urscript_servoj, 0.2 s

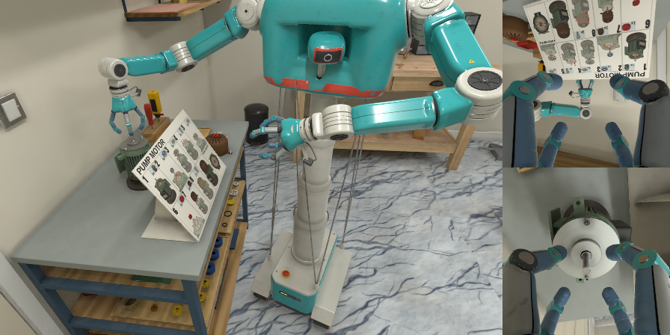R joints 18 58 -1 76 57 -97 -58, 412 -597 1055, 1 0 -100, 62 79 1, 59, tips 0 -36 123, 37 0 123, 0 36 123, -36 0 123. L joints 60 37 -76 98 -67 22 83, 415 -54 1131, 1 -91 -42, 71 30 -63, 70, tips 0 42 123, 42 0 123, 0 -42 123, -42 0 123. Torso joints 672. Base. Camera 1059 257 1528, -73 -40 -56, -46 89 -3
servoj([0.3075, 1.0160, -0.0252, 1.3218, 0.9888, -1.6966, -1.0162]) # right
rq_move(136) # right
set_thumb([0.000, -0.036, 0.123]) # right
set_index([0.037, 0.000, 0.123]) # right
set_middle([0.000, 0.036, 0.123]) # right
set_ring([-0.036, 0.000, 0.123]) # right
servoj([1.0496, 0.6509, -1.3298, 1.7070, -1.1638, 0.3804, 1.4554]) # left
rq_move(114) # left
set_thumb([0.000, 0.042, 0.123]) # left
set_index([0.042, 0.000, 0.123]) # left
set_middle([0.000, -0.042, 0.123]) # left
set_ring([-0.042, 0.000, 0.123]) # left
set_torso([0.672])
set_base([0.000, 0.000, 0.0000])

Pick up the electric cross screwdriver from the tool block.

servoj([0.3069, 1.0622, 0.0098, 1.3678, 1.0274, -1.7622, -0.9922]) # right
set_thumb([0.000, -0.036, 0.124]) # right
set_middle([0.000, 0.037, 0.123]) # right
servoj([1.0501, 0.6507, -1.3305, 1.7073, -1.1645, 0.3798, 1.4564]) # left
rq_move(112) # left
set_middle([0.000, -0.042, 0.124]) # left
set_base([0.000, 0.000, 0.0002])
